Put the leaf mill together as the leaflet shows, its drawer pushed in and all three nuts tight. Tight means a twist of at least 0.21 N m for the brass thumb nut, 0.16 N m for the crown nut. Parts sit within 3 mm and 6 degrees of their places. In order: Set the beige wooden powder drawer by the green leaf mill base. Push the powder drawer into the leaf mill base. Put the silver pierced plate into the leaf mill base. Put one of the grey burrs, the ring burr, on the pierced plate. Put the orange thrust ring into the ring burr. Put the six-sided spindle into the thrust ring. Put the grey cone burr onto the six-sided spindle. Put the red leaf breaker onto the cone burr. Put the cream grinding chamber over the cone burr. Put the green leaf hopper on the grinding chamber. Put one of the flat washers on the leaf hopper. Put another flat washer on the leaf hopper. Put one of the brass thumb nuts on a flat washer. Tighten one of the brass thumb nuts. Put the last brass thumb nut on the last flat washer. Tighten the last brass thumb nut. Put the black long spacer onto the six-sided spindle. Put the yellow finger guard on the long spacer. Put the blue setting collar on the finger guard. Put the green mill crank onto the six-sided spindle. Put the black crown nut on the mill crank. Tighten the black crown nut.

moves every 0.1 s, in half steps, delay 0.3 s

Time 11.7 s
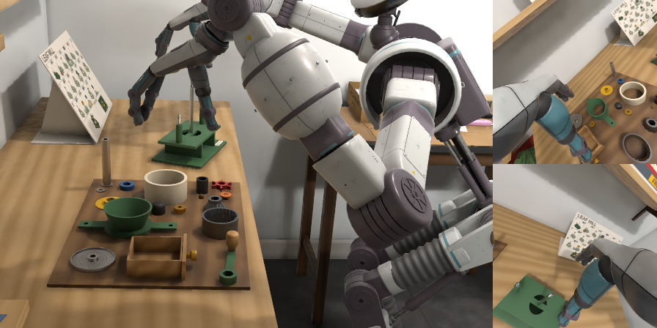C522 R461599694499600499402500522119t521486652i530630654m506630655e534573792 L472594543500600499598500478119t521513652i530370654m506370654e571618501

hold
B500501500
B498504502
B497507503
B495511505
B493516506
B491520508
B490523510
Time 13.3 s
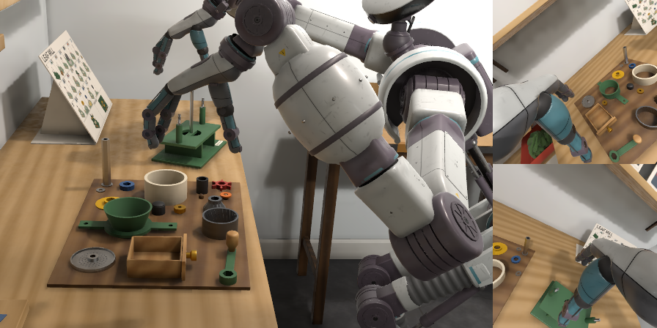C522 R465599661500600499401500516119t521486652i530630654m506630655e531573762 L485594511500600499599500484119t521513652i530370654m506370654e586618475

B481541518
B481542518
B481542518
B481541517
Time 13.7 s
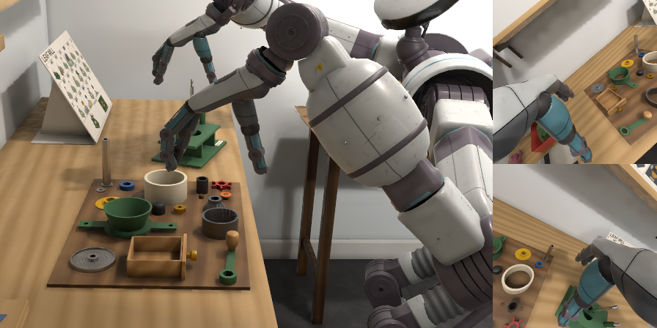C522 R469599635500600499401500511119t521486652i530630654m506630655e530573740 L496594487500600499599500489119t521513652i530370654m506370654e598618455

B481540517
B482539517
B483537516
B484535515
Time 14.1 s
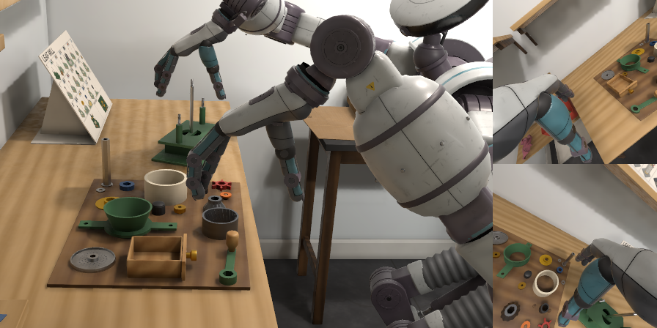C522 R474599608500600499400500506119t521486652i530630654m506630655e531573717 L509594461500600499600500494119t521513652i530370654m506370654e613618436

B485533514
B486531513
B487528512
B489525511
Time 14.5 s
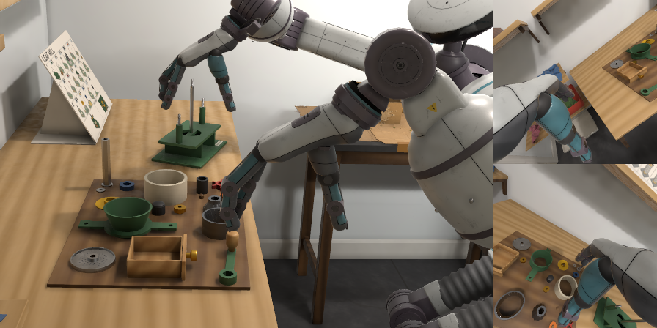C522 R481599585500600499400500502119t521486652i530630654m506630655e532573695 L522594439500600499600500498119t521513652i530370654m506370654e627618418

B490521509
B492518507
B494514506
B496510505
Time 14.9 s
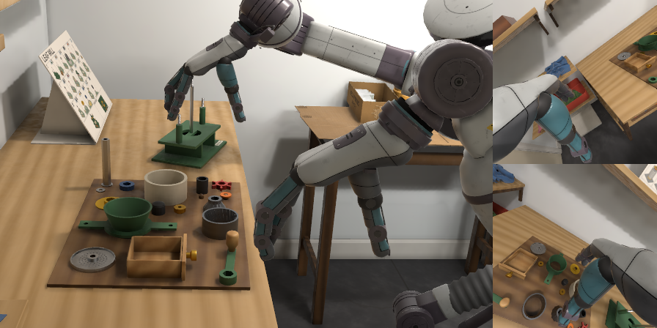C522 R487599565500600499400500498119t521486652i530630654m506630655e534573676 L534594421500600499600500502119t521513652i530370654m506370654e640618403

B497506503
hold
hold
hold
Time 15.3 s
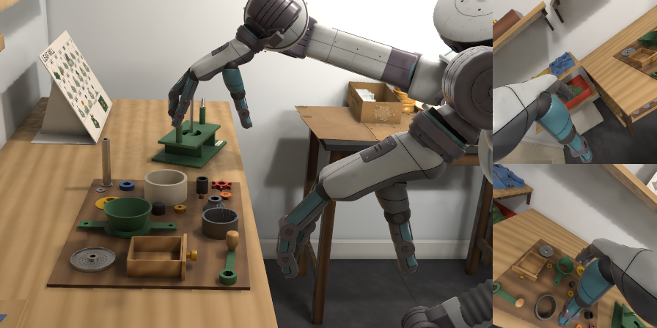C522 R489599557500600499400500496119t521486652i530630654m506630655e534573671 L538594414500600499600500504119t521513652i530370654m506370654e644618399

hold
hold
hold
hold
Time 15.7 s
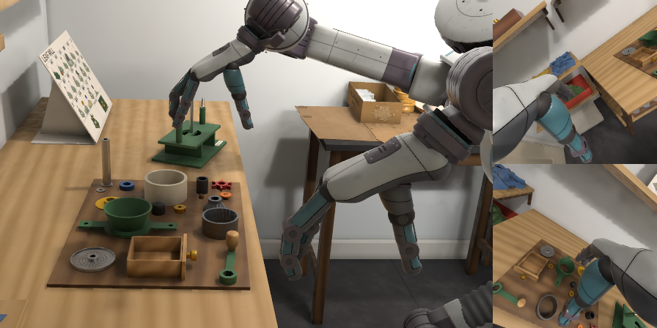C522 R489599557500600499400500496119t521486652i530630654m506630655e535573670 L539594414500600499600500504119t521513652i530370654m506370654e644618398

hold
E497499
E480493
E449481
E413468
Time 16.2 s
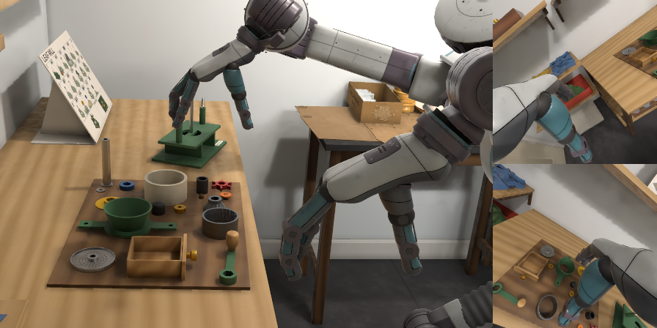C522 R489599557500600499400500496119t521486652i530630654m506630655e535573670 L539594414500600499600500504119t521513652i530370654m506370654e644618398

E385458
E372453
E377455
E400464
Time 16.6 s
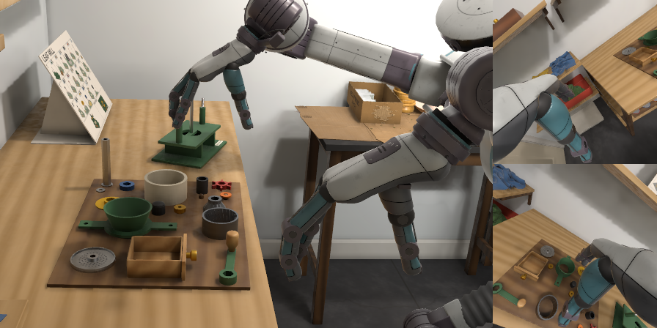C522 R489599557500600499400500496119t521486652i530630654m506630655e535573670 L539594414500600499600500504119t521513652i530370654m506370654e644618398

E436477
hold
hold
hold
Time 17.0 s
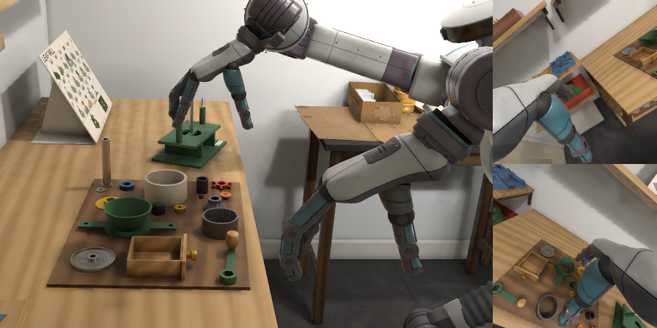C522 R489599557500600499400500496119t521486652i530630654m506630655e535573670 L539594414500600499600500504119t521513652i530370654m506370654e644618398

hold
hold
hold
R496508493500490500500t500501501i500499501m500498500
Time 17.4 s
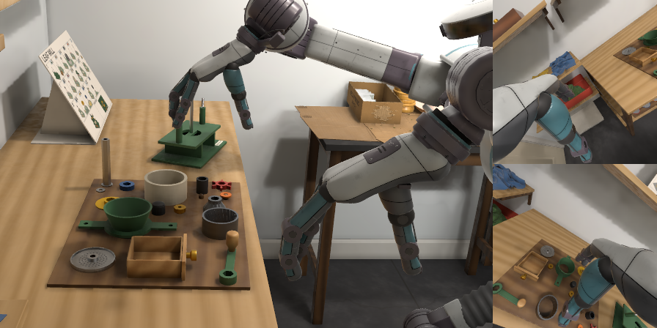C522 R489599557500600499400500496119t521486652i530630654m506630655e535573670 L539594414500600499600500504119t521513652i530370654m506370654e644618398

R492518486500480500500t500504501i500495501m500495500
R488530478500468500500t500505501
R487536472500462500500t500504501i500499500m500499500
R484538469500460500500t500510502i500499500m500498500
R486536469498458501500t500501500i500505498e496534501
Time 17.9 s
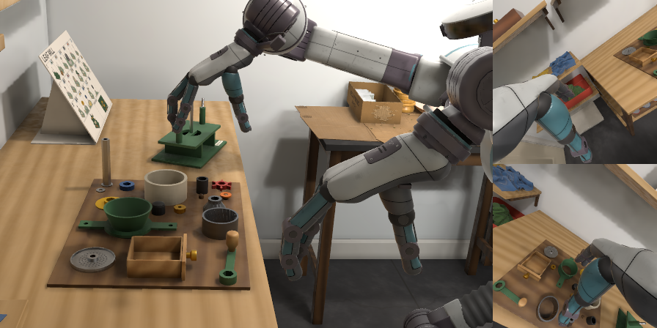C522 R488601555500600499401500487117t521488652i530624655m506627654e534574670 L539594414500600499600500504119t521513652i530370654m506370654e644618398

R484536469498458501500t500502501e496534501
R484538469498458501500t500507502i500502500m500497501e495534497
R483536467498458501500t500515503i500497501m500495501e494536491
R486536469498458501500t500512502e496530493
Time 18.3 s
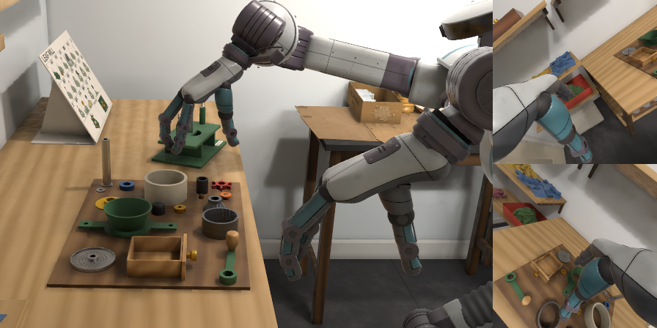C522 R486608549500600500409500459107t521494654i530618657m506625654e533581670 L539594414500600499600500504119t521513652i530370654m506370654e644618398

R486536469498458501500m500497500e492536486
R484536469498458499500t500485497i500508498m500504499e492534484
R483538467498460499500i500508497
R483532467498460501500
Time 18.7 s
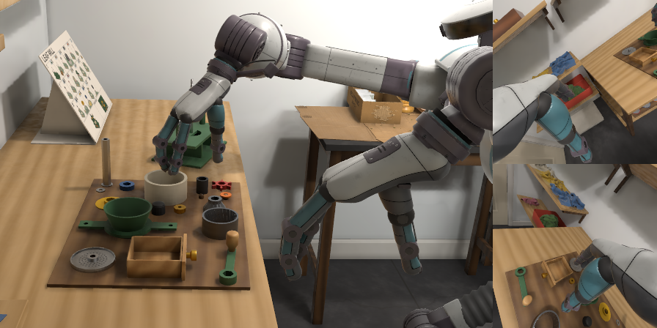C522 R482616541499600500427499432090t521507656i529616657m506620655e532589668 L539594414500600499600500504119t521513652i530370654m506370654e644618398

R486536469500458500500
R484534469500458500500
R483536467498460501500
R483536467498460501500
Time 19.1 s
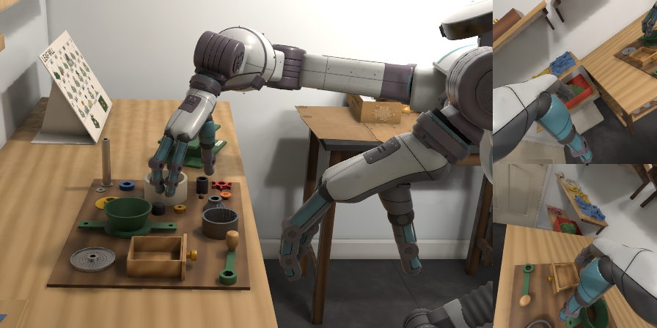C522 R479623536500600500446500416111t521492654i530623655m506624654e530594664 L539594414500600499600500504119t521513652i530370654m506370654e644618398

R485536467500458500500e487524452
R485534467500458500500
R484540469500460500500
R484548471500462500500
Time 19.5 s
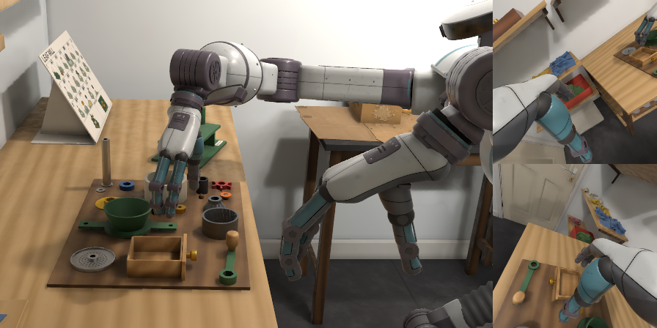C522 R476630529500600499473499404113t521491653i530624654m506624654e528601656 L539594414500600499600500504119t521513652i530370654m506370654e644618398

R488552476500470500500
R494552485500482500500
R497534495500492500500
hold
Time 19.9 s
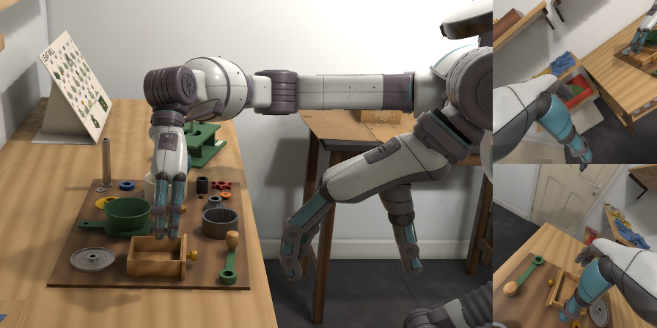C522 R473638523500600499501499400113t521491653i530624654m506624654e525607645 L539594414500600499600500504119t521513652i530370654m506370654e644618398

R500498500
hold
hold
R501518502e502502506
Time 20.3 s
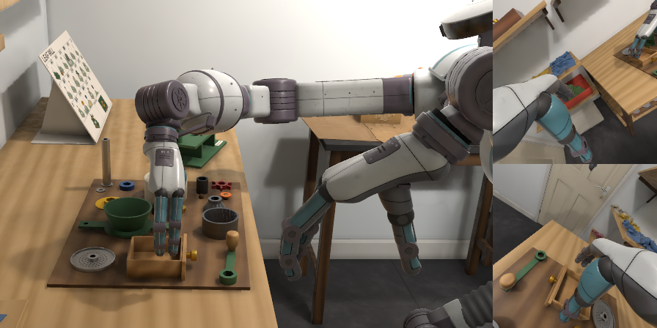C522 R472644522500600499507499400113t521491653i530624654m506624654e525611641 L539594414500600499600500504119t521513652i530370654m506370654e644618398

R503536505502500501500
R503548505
R502546501
R502540499
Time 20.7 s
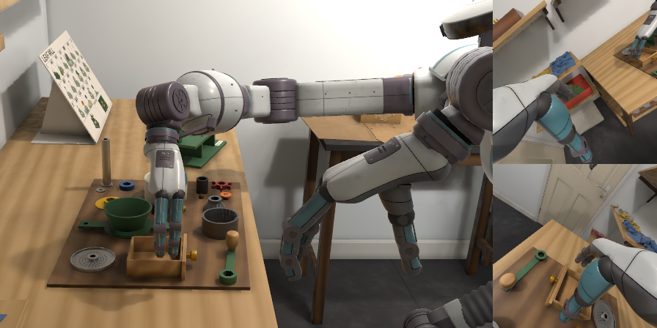C522 R473646522500600500507500400113t521491653i530624654m506624654e525611641 L539594414500600499600500504119t521513652i530370654m506370654e644618398

R500528500
R500514500
hold
hold
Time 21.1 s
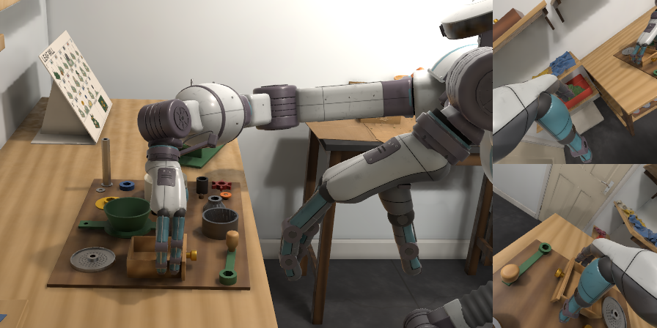C522 R473655522500600500507501400113t521491653i530624654m506624654e526615642 L539594414500600499600500504119t521513652i530370654m506370654e644618398

Rt500501500i500497500m500498500
Rt500504500i500494500m500495500
Rt500504500i500494500m500495500
Rt500504500i500495500m500495500
Rt500504500i500494500m500495500
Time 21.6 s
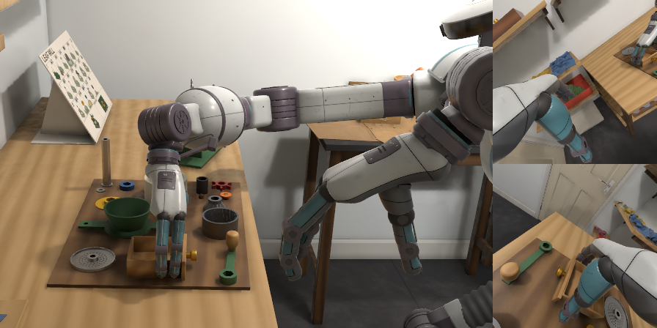C522 R473656522499600500507500400110t521492653i529622654m506623654e526617642 L539594414500600499600500504119t521513652i530370654m506370654e644618398

Rt500504500i500494500m500495500
Rt500504500i500494500m500495500
Rt500499500i500499500m500495500
Rm500495500
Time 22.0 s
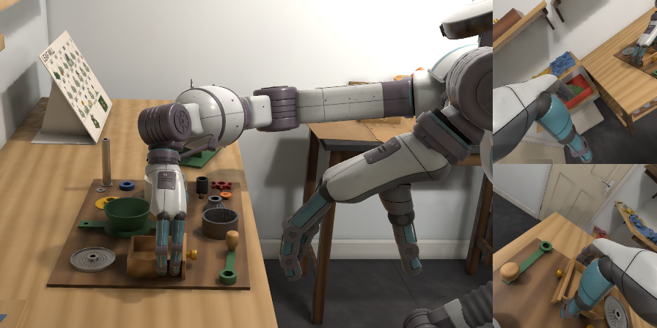C522 R473656522499600500507500400098t521498654i529615654m506617654e526617642 L539594414500600499600500504119t521513652i530370654m506370654e644618398

Rt500507501i500494501m500499500
Rt501523501i500485501m500495500
Rt501536500i500478500m500491500
Rt502538499i500476499m500489499
Rm500488499
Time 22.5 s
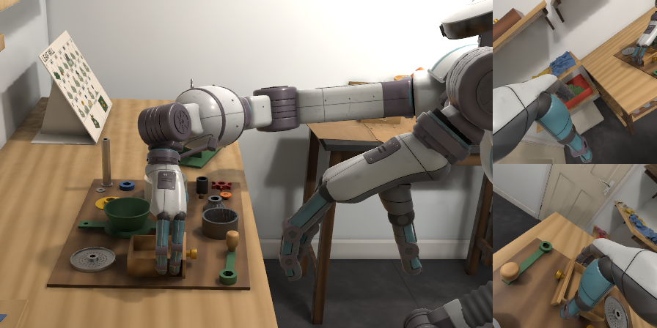C522 R473656522499600500507500400095t521497653i529612654m506612654e526617642 L539594414500600499600500504119t521513652i530370654m506370654e644618398

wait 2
R500494500
R500486500
R500474500
R500462500e496476501
R502450508e496468507
